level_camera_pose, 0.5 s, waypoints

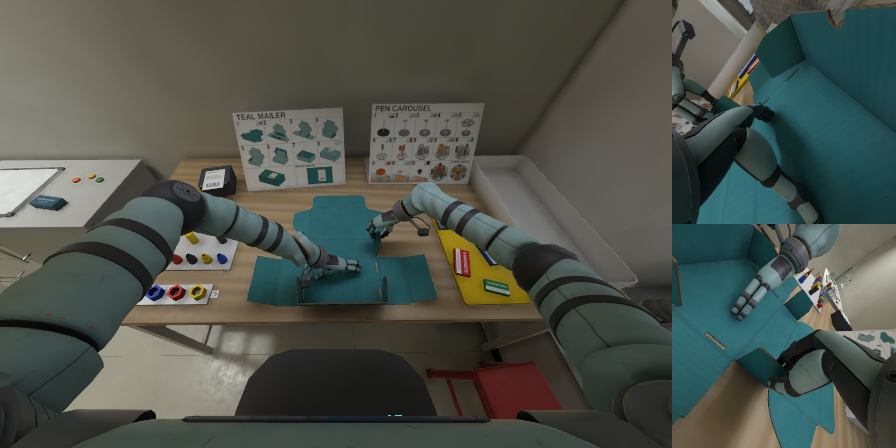R 141 602 431, 0 100 6, -100 0 5, 14, tips 13 26 105, 18 54 105, 3 52 106. L 6 667 319, 3 100 2, -98 3 -19, 81, tips 13 31 89, 17 -110 90, 4 -109 91. Base. Head 0 49. Camera 665, 0 78 62, 100 0 0
R535650358500600506400500505014t500500500i500500500m500500500 L501667330503600502402503481081t500500500i500500500m500500500 B500500500 E500500

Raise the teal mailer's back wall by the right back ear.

R535652358500600506400500505000t500510500i500489500m500490500 L501670330500600500402500481081t499490508m498513507
